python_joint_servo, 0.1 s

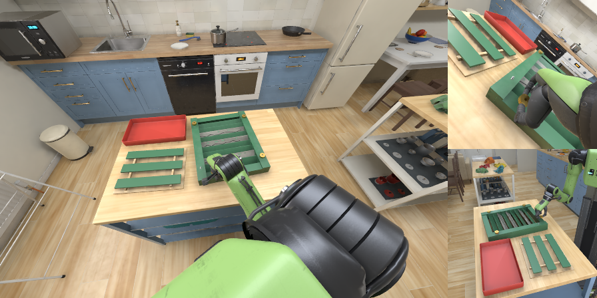R joints -7 8 135 -91 15, 405 -196 59, 0 1 -100, 98 -19 0, 10, tips 18 30 106, 18 64 108, 6 45 63, -10 42 56. Torso joints 752. Base. Head -35 52. Camera 111 -44 650, 51 -35 -79, -57 -82 0
arm.servo_j([-0.131, 0.146, 2.352, -1.587, 0.256])
arm.gripper.move(0.010)
arm.move_thumb(0.018, 0.030, 0.106)
arm.move_index(0.018, 0.064, 0.108)
arm.move_middle(0.006, 0.045, 0.063)
arm.move_ring(-0.010, 0.042, 0.056)
torso.move(0.752)
base.move(0.000, 0.000, 0.000)
head.move(-0.609, 0.906)

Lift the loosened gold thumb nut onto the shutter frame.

arm.servo_j([-0.166, 0.170, 2.331, -1.536, 0.285])
arm.gripper.move(0.000)
arm.move_thumb(0.018, 0.034, 0.104)
arm.move_index(0.019, 0.057, 0.105)
arm.move_ring(-0.010, 0.042, 0.057)
base.move(0.000, 0.000, 0.001)
head.move(-0.608, 0.906)
